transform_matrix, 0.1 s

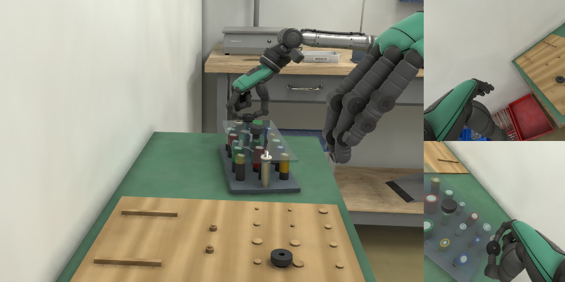R 528 -482 898, 0 -1 -100, 98 22 0, 15, tips 17 25 107, 20 67 109, 7 44 64, -10 41 57, -22 41 52. L 441 295 1094, 0 1 -100, -100 1 0, 96, tips 15 12 123, 21 -106 124, 4 -106 125, -13 -107 122, -28 -104 102. Base. Camera 603 702 1227, 1 -95 -31, -100 -1 1
right matrix: -0.218 0.976 0.000 0.528 0.976 0.218 -0.010 -0.482 -0.010 -0.003 -1.000 0.898; gripper: 0.015; thumb: 0.017 0.025 0.107; index: 0.020 0.067 0.109; middle: 0.007 0.044 0.064; ring: -0.010 0.041 0.057; little: -0.022 0.041 0.052
left matrix: -0.007 -1.000 -0.003 0.441 -1.000 0.007 0.007 0.295 -0.007 0.003 -1.000 1.094; gripper: 0.096; thumb: 0.015 0.012 0.123; index: 0.021 -0.106 0.124; middle: 0.004 -0.106 0.125; ring: -0.013 -0.107 0.122; little: -0.028 -0.104 0.102
base: 0.000 0.000 0.000

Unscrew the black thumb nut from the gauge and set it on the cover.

right matrix: -0.222 0.975 -0.001 0.527 0.975 0.222 -0.009 -0.481 -0.009 -0.003 -1.000 0.898; gripper: 0.000; thumb: 0.019 0.043 0.100; index: 0.020 0.050 0.100; middle: 0.007 0.045 0.063; ring: -0.010 0.042 0.056; little: -0.021 0.042 0.051
